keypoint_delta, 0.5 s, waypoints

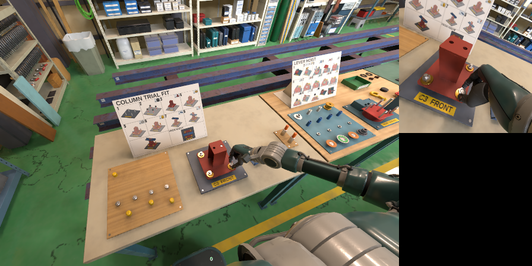R 149 627 358, -30 95 -10, -35 -1 94, 8, tips 16 28 125, 16 58 126, 7 44 67, -10 41 60, -21 40 54. Base. Head -20 49. Camera 1557, 0 76 65, 100 0 0

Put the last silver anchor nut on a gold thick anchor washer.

R501507498493499509501500495t500512497i502489497m500500499r500501499l500500499 B500500500
